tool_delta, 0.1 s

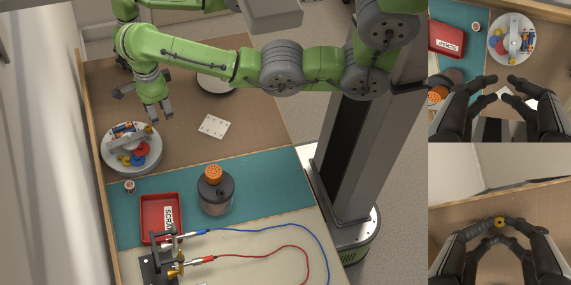R -222 1330 1167, 0 100 -9, 100 0 8, 14, tips 18 -15 146, 18 15 146, -18 4 145, -18 -7 145. L -124 1167 869, 9 100 2, -39 2 92, 14, tips 18 20 144, 18 -10 143, -18 -11 143, -18 10 143. Base. Camera 1347, 1 83 56, 100 -1 0

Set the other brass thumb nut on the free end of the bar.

R500500500500500500487t500513495i500481492m500485492r500515493 L505529534498500502517t500504503i500486504m500487504r500514504 B500500500
